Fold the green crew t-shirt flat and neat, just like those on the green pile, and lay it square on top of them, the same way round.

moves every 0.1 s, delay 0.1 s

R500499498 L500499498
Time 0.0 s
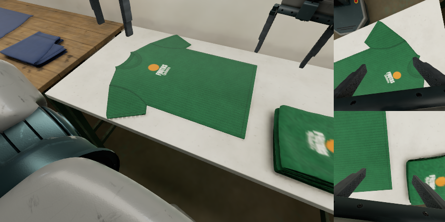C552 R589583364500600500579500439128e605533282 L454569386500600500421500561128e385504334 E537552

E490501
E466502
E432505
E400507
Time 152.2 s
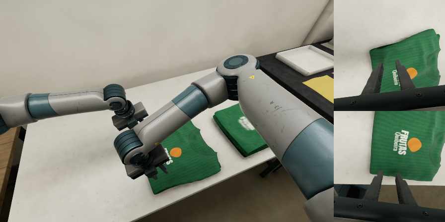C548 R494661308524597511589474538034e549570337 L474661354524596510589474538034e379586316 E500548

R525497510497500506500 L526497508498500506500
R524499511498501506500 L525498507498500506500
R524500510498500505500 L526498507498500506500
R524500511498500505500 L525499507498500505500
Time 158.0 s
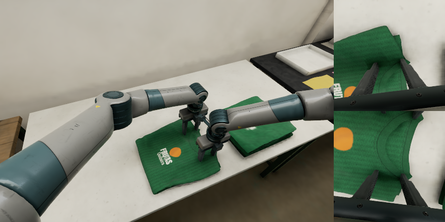C548 R543684335500600500592500539060e615576318 L528685372500600500592500539060e457595329 E500548

R500504499 L499504499
R500503499 L499504498
R500503499 L499504499
hold
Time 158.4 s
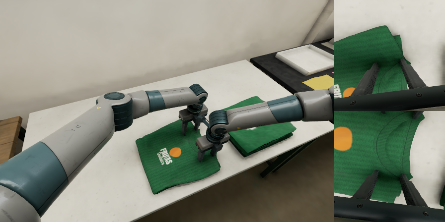C548 R543686335500600500592500539060e615576318 L528686372500600500592500539060e458596328 E500548

hold
hold
R499502499
L499503499
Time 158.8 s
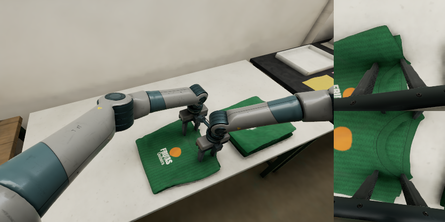C548 R543686336500600500592500539060e615577318 L528686372500600500592500539060e458596329 E500548

hold
R500502499
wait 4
L499502499
hold
hold
R500502499499500500500 L499502499500500500500
R500502499499500502500 L499503499499500502500
R500502499498500503500
L499502499499500502500
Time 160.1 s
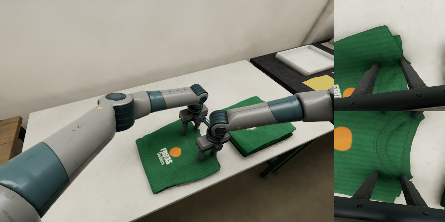C548 R544686336498600499592502539060e616577317 L528686372498600499592502539060e461595328 E500548

hold
R499502499 L499503499
hold
hold
hold
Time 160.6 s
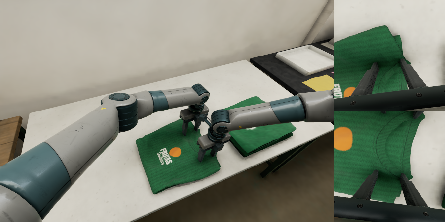C548 R543686336497600498592504539060e616577317 L528686372497600499592503539060e462595328 E500548

hold
R499503499500500500490 L499502499500500500490
R499503499500500501490 L499502499500500501490
R500502499500500502490 L499503499500500501490
R500502499499500502490 L499503499499500502490
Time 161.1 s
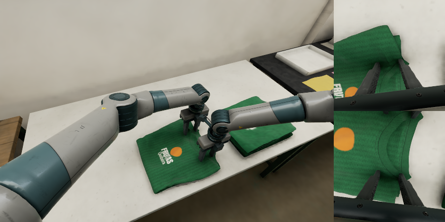C548 R543686336496600498592504539042e617577317 L528686372496600499592504539041e462595328 E500548

R500502499499500502490 L499503498499500502490
hold
hold
L498503499
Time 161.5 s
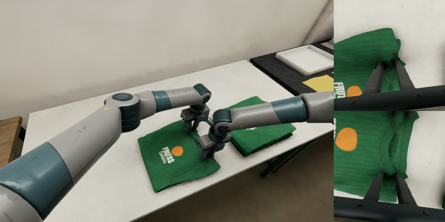C548 R543686336494600498592506539033e618577316 L528686372494600498592506539032e464595327 E500548

hold
R499503499
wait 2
R499503498500500500490 L498503499500500500490
R499503498500500500490 L498503499500500500490
R499502499499500501490 L498503499499500501490
R499502499499500501490 L498503499499500501490
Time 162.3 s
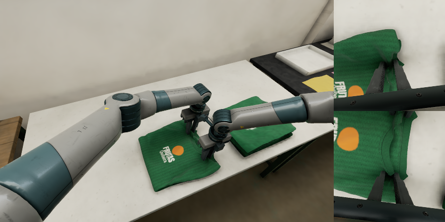C548 R543686336494600498592506539015e618577316 L528686372494600498592506539023e464595327 E500548

R500502499499500501492 L498502499499500502490
R500503499500500501492 L499503499499500501492
L499503499500500501492
R500502499 L499503499500500500495
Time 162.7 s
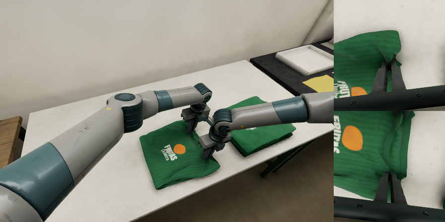C548 R543686336493600497592508539008e618577316 L528686372493600497592508539011e466595327 E500548

L498502499500500500495
L498502499500500500495
L498503499500500500495
L499503499500500500495
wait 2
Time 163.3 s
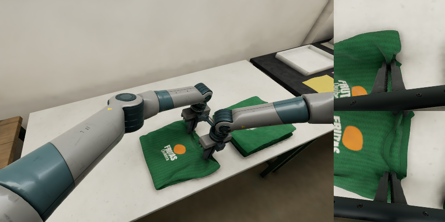C548 R543686336492600497592508539008e619577315 L528686372492600497592508539009e467595327 E500548

hold
R499499499 L498500499
R499496499 L498496498
R498491499500500499500 L497491498501501499500
R497486498 L496486498
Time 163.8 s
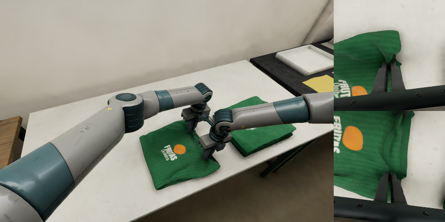C548 R543685335493600497592508539007e619576315 L528686372492600497592508539009e465594327 E500548

R496482498 L495482498501500498500
R496480497500500499500 L495480498
R496480498 L495480498
R497481498500500498500 L496480498500500499500
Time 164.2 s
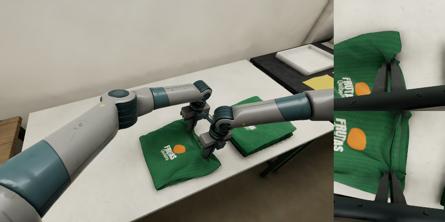C548 R542680335493600497592507539006e619573316 L527680371494600498592506539009e460592329 E500548

R497481498 L496480498
R497482498 L496481497500501499500
R497484498 L497483497
R497487499 L497487498
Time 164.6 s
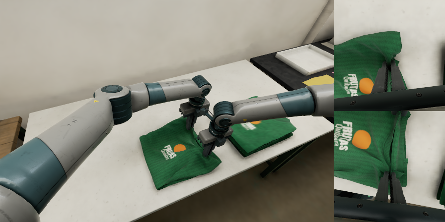C548 R542674335495600497592506539006e619570316 L526674371495600498592506539009e456589331 E500548

R498492499500500499500 L498491499500500499500
L498495499
hold
hold
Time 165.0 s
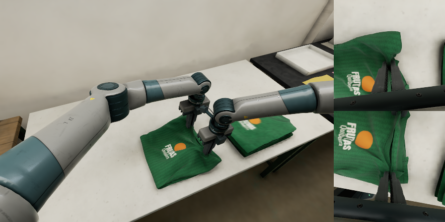C548 R541672335496600497592505539006e618569317 L525672371496600498592505539009e455589331 E500548

hold
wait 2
R499502499 L500503499
R499506499 L500506499
R500512499 L501512499501500501500
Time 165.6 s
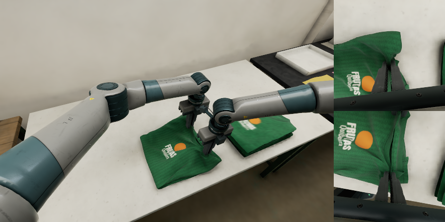C548 R541673335496600497592505539006e618569317 L526673371496600498592505539009e455589331 E500548

R501515499 L501515500
R502518499501500500500 L501517500
R501518500 L501518500
R501519500 L502519500
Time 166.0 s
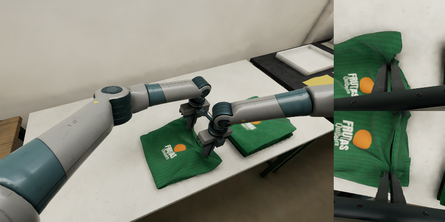C548 R542678335496600498592505539006e618573316 L526678371495600498592505539009e458592330 E500548

R501518500 L502518500
R501516499 L501516500
R501513499e498507500 L501512499
Re499503500 L500507499
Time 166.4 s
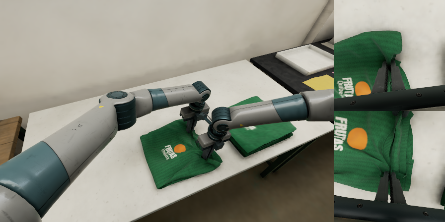C548 R542684335496600498592505539006e617576316 L527684371495600498592505539009e461595328 E500548

R500503499501500501500 L499503499
hold
hold
hold
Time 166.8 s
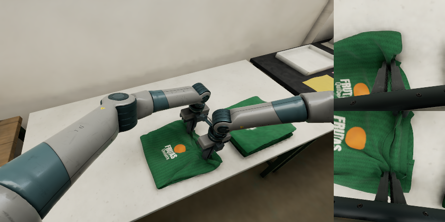C548 R542685335495600499592506539006e618576316 L527685372495600499592505539009e461595328 E500548

R502494500499501499540
R505489501499501499540
R504488501499501499540
R503492500500500499521
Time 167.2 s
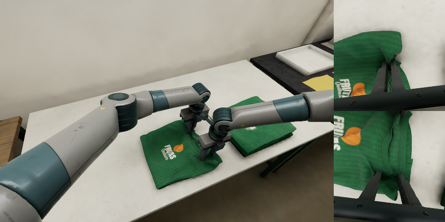C548 R544683335495600498592505538055e618575315 L527685372495600498592505539009e461595327 E500548

R502495500
R504495500
R506494501
R507494501
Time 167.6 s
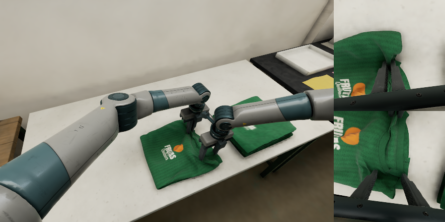C548 R545681336496600498592505539066e619574315 L527685372495600499592505539009e461595327 E500548

R507494501
R507495501
R505496501
hold
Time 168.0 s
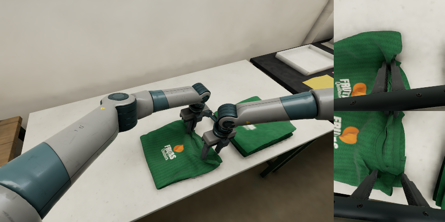C548 R548680336496600498592505539066e621572314 L527685372495600499592505539009e461595328 E500548

hold
R499499499
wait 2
R498501499500500500486
R498503499
